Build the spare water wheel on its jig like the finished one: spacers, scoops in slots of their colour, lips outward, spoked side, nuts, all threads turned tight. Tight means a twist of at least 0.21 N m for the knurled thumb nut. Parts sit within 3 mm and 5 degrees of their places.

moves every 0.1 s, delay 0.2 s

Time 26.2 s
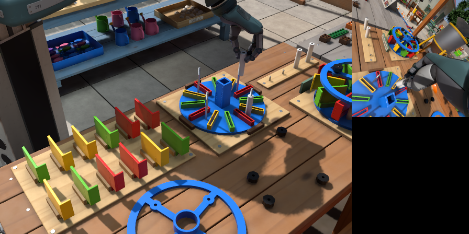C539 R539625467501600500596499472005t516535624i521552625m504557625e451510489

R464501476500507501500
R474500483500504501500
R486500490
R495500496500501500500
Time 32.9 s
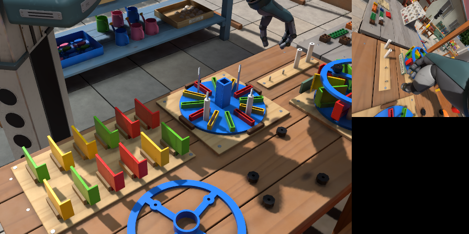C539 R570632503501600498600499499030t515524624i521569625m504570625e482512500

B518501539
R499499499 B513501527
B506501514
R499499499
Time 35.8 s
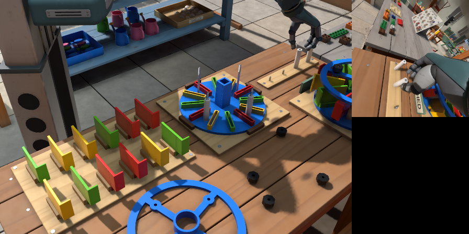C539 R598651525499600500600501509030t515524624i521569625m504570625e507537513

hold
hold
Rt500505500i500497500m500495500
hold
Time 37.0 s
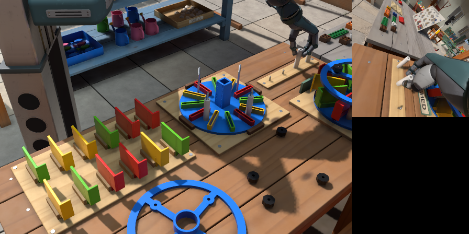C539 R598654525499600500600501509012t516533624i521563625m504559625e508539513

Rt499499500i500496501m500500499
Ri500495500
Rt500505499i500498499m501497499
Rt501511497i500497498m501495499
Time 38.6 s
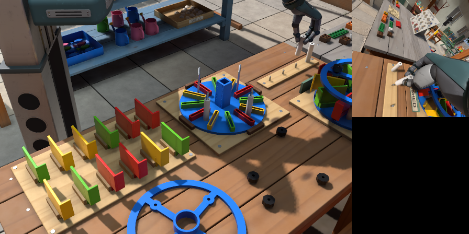C539 R597639523500600500600500508006t517536625i521559625m504555626e504529512

R463477466500506501500t499513496i499493498
R458488463500507500500
R454497463500507501500
R453500464500507501500
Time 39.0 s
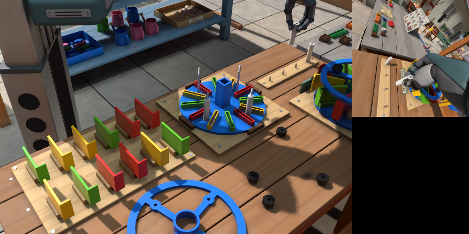C539 R584625511500600501600500500006t517536625i521559625m504555626e494512507

R452501466500507501500
R450502468500508501500
R449502470500508501500
R451501474500507500500
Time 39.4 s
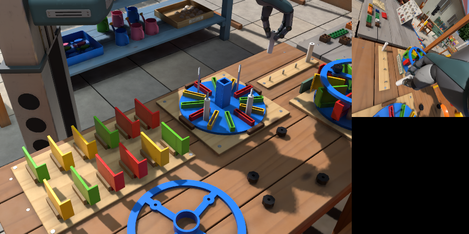C539 R564625497500600501599500490006t517536625i521558625m504555626e484502501

R460501480500506500500
R471501486500504501500
R485501492t498512496i500494498
Rt498509497i500496499m500494497
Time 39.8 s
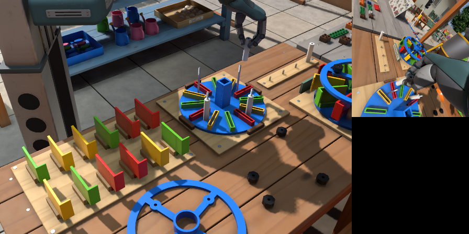C539 R545625488500600501598500480006t517536625i521558625m504555626e476495497

hold
hold
R500500499
R500500499500500500500
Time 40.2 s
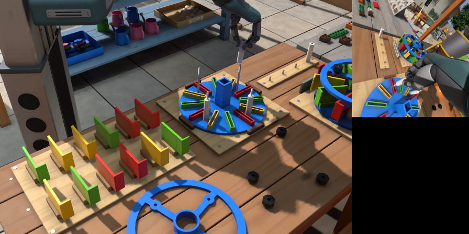C539 R543626486500600501598501479006t516535625i522559625m504554625e474494496

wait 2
R500501500
R501503499499500498500
R501505499
R500506500
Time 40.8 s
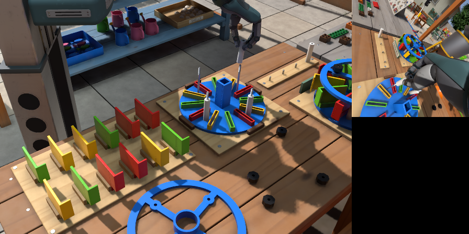C539 R543626486500600501598500479006t516535625i522559625m504554625e475495496

R500505500
R500505500
R500506500
R500506500
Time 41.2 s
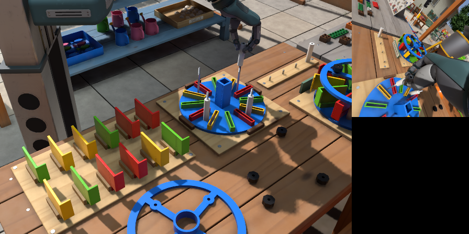C539 R543628486501600500598499479006t516535625i522559625m504554625e476496496

R500504500
R500502500
hold
hold
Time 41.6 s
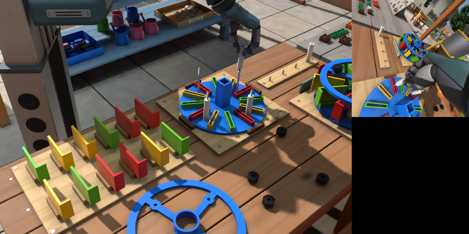C539 R543630486501600500598499479006t516535625i522559625m504554625e478497495

R500511500
R499523500
R500530500
R500531500
R500529501
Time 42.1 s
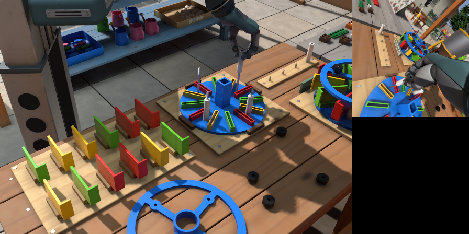C539 R543635486501600500598499479006t516535625i522559625m504554625e482501494

R500525501
R500519500
R500513500
R499507500
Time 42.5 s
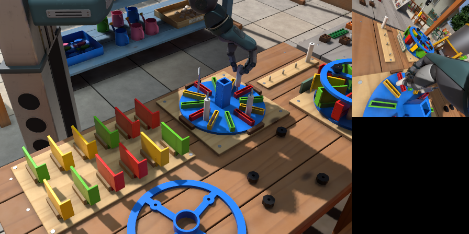C539 R543648486501600500598499479006t516535625i521558625m504554625e492511492

hold
hold
R500500500
Rt498507498i499497499m501495498
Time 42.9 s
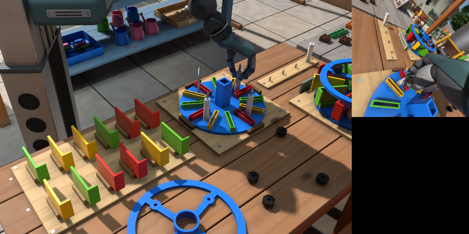C539 R543651486501600500598499479006t516535625i521558625m504554625e494513492

Rt499502499i500499499m500498499
Rt500499500i500501500m500501500
Rt500497500i500503500m500503500
Rt500496500i500505500m500505500
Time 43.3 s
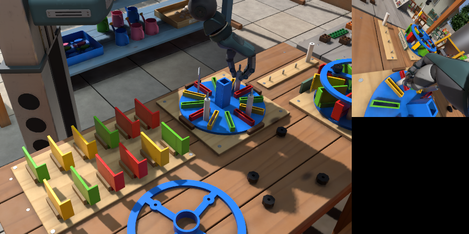C539 R543651486501600500598499479007t516535625i521559625m504554626e494513492

Rt499488500i500513500m500513500
Rt499491500i500510500m500514500
Rt499494500i500505500m500510500
Rm500503500
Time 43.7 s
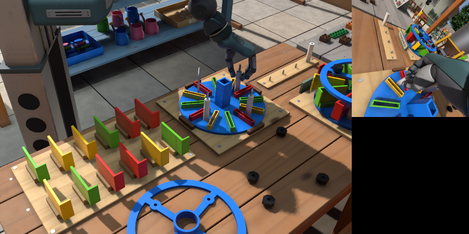C539 R543651486501600500598499479023t516527625i521567625m504563626e494513492

Rt500501500
R500497500
R500483500
R502468501500499500500
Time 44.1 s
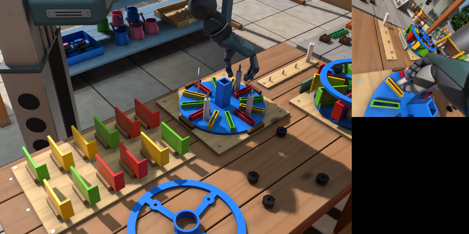C539 R543651486501600500598499479030t515524625i521569625m504569626e493513492

R512459505500498500500
R523459509500497500500
R537472515500495500500
R546487521500493500500
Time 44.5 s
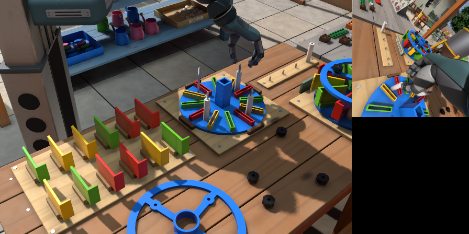C539 R548635488502600500598498482030t515525625i521569625m504569626e484502495

R550496525500493500500
R550499527500493500500
R547500529500493500500
R546500532500493500500
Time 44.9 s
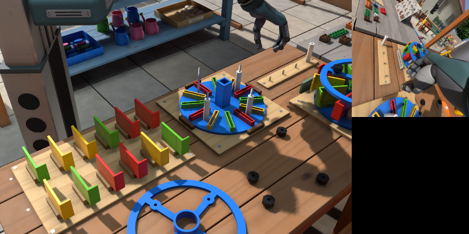C539 R568632497501600500600499492030t515525625i521569625m504569626e489506500

R545500534500494500500
R544500535500494499500
R543500536500494499500
R542500537500494500500
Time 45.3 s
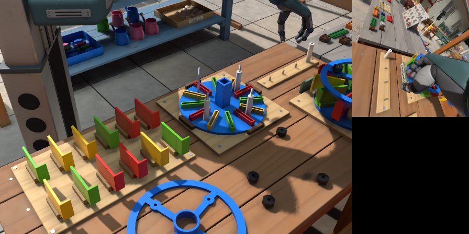C539 R587632511500600500600500501030t515525625i521569625m504569626e497516507

R540502539500494500500
R537507539500494499500
R530518534500495499500
R523528526500497499500
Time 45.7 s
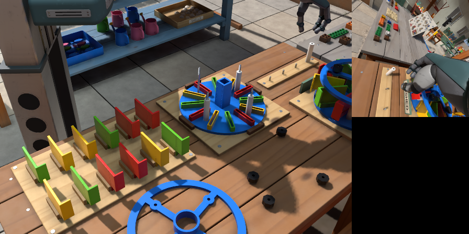C539 R604633527499600499599501511029t515525625i521569625m504569626e504529514

R513530515
R505525507500499499500
R501515502
hold
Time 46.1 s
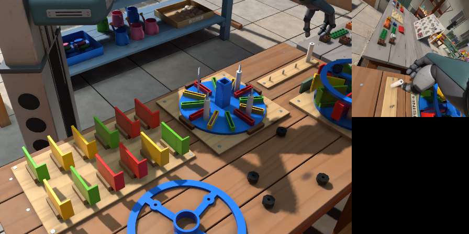C539 R611643535499600500599501514029t515525625i521569625m504569626e509542517

hold
hold
hold
R500509499500501500500
R500518499
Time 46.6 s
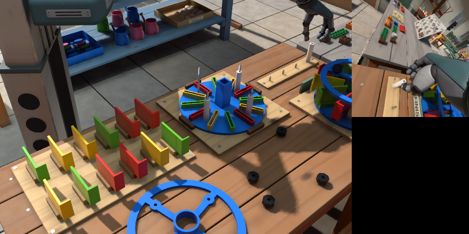C539 R611646535500600500599500514029t515525625i521569625m504569626e509545517

R501521499500501500500
R501518499
R500511499
hold
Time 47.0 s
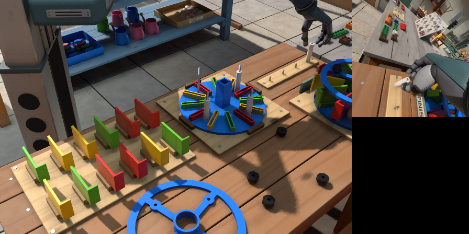C539 R611652535500600500599500514029t515525625i521569625m504569626e510550517

hold
Rt500506500i500496500m500494500
hold
Rt500506500i500495500m500494500
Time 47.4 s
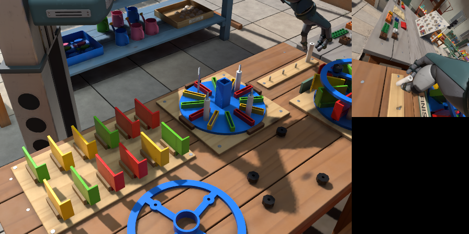C539 R611654535500600500599500513028t515525625i521569625m504568626e511552517

Rt500506499i500495500m500494499
Rt500506500i500495500m500494500
Ri500495500m500495500
Rt500504500i500495500m500495500
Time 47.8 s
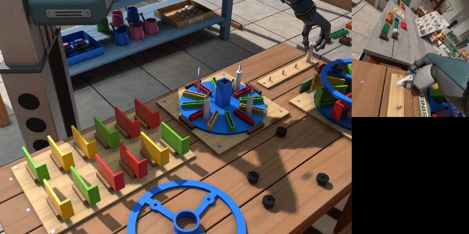C539 R611654535500600500599500513015t515532625i521563625m504561625e511552517

Rt500500499i499500500m500494500
Ri500501500
Rt500505498i500497499m501499499
Rt500511497i500493498m501500498
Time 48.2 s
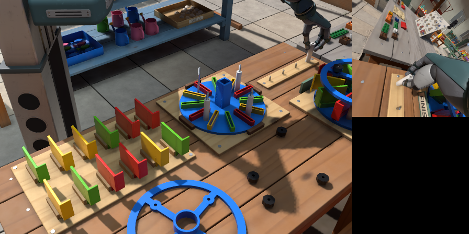C539 R611654535500600500599500513010t515533625i521561626m503555626e511552517

hold
Rt500510498m500498499
Rt501510498i499493498m500497499
Rm500496499
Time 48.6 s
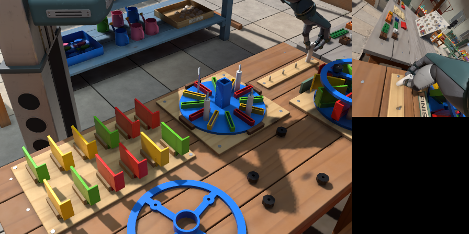C539 R611654535500600500599500513007t515536624i521560625m504556625e511552517

hold
hold
R500487500
R500473500
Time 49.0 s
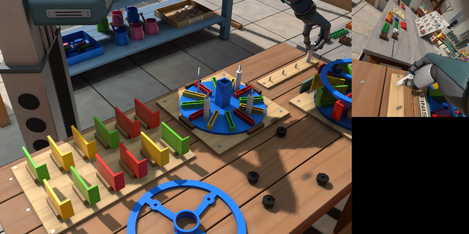C539 R611654535500600500599500513007t515536625i521560626m504556625e511552517

R500461500
R500456500
R500454500
R500457500
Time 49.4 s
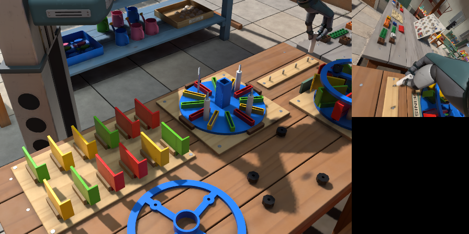C539 R611642535500600500599500513007t516536625i521560626m504556625e509544517

R500467500
R500478500
R500489500
hold
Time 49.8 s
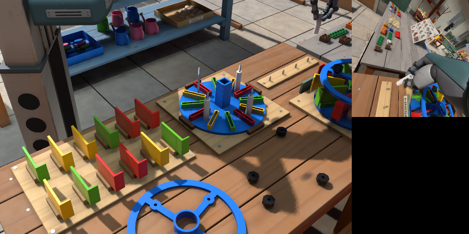C539 R611625535500600500599500513007t516536625i521560626m504556625e505532516

hold
hold
hold
hold
hold
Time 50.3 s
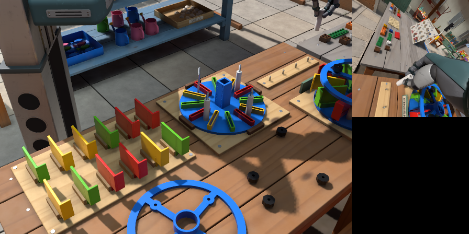C539 R611624535500600500599500513007t516536625i521560626m504556625e505531516

R499501500
hold
R500500500
hold
B499500499
B494500497
B486500494
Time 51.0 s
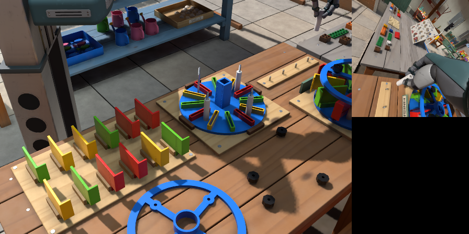C539 R611625535500600500599500513007t516536625i521560626m504556625e505531516

B475500493
B465500493
B455500491
B448500487
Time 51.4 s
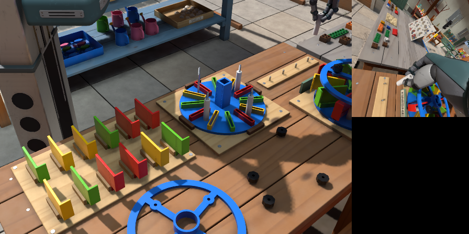C539 R607625527500600500600500510007t516536625i521560626m504556625e500532513

B441500482
B437500478
R499499499 B433500476
B432500474
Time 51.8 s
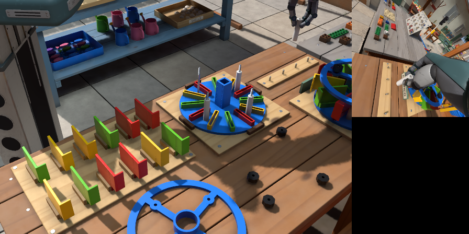C539 R586625516500600500600500504007t516536625i521560626m504556625e479532508

B431500472
B433500471
Rt499510497i500492498 B436500472
B441500472
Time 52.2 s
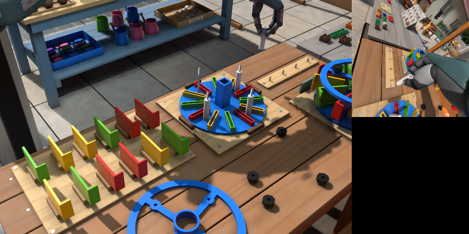C539 R557624502500600500600500496007t516536625i521560626m504556625e449531503

B447500474
B455499477
B463499482
R502501501 B472499485
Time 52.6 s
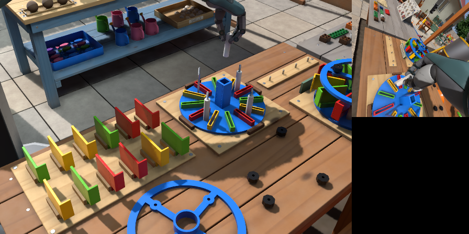C539 R530624491500600500599500488006t515536625i522560626m504556625e423531501

R501501500t501510496i499492497 B482499488
hold
Rt501511496
hold
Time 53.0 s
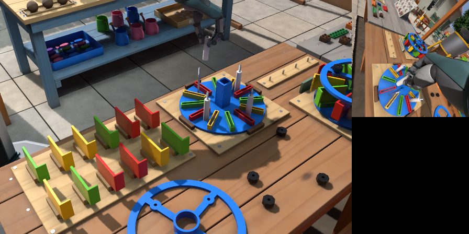C539 R516624486500600500599500484006t515536624i522559626m504556625e410531500

Rt501509498i499493498
hold
hold
hold
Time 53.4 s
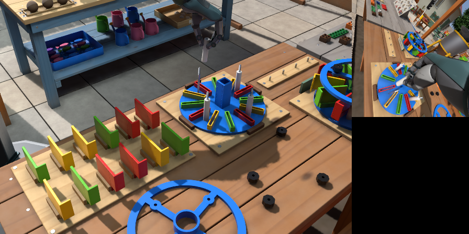C539 R517624486500600500599500484007t515536624i521559626m504556625e410531500

hold
hold
R495501495501502500500 B500500500
R490502490501503499500
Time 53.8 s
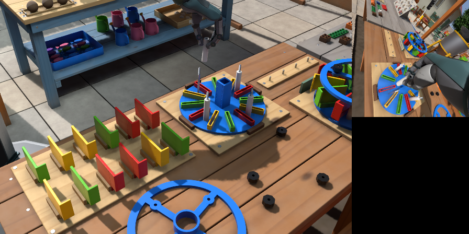C539 R517624486500600500599500484007t515536625i521559626m504555625e410531500

R489502489501503499500
R492501492501503499500
R496501496
R498500498
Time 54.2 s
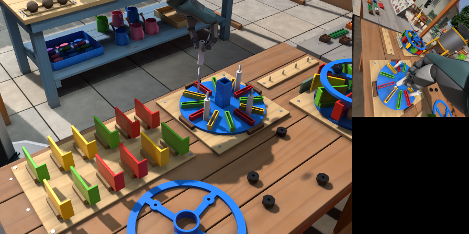C539 R513625482501600501598499479007t515536625i521559626m504555625e409528498

hold
hold
hold
hold
R501502500501501500500
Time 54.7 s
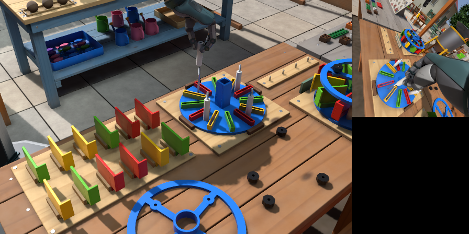C539 R513625482502600501598499479007t515536625i521559626m504555625e408528498

R501505499
R501506499501501500500
R500506500
R500505500500500499500
R500505500
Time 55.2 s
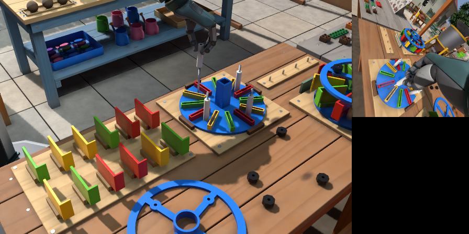C539 R513627482501600502597499477007t515536625i521559626m504555625e409529498

R500506500
R500506500
R500505500
hold
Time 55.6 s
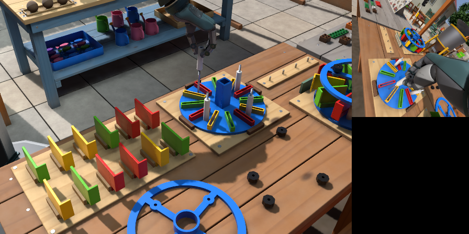C539 R513629482502600502597498477007t515536625i521559626m504555625e410531498

hold
hold
R499511500
R499522500
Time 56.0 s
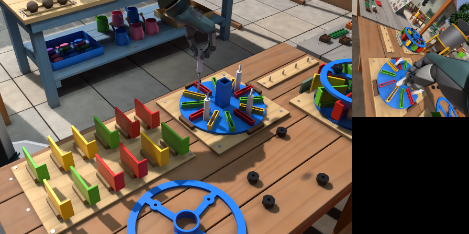C539 R513631482502600502597498477007t515536625i521559626m504555625e410531497

R500530500
R500531500
R499529500
R499524499
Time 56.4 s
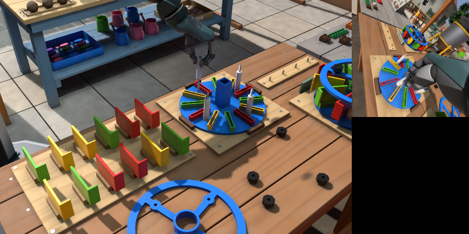C539 R513640482502600502597498477007t515536625i521559626m504555625e413538497

R500518499
R500514500
R500507500
R500502500
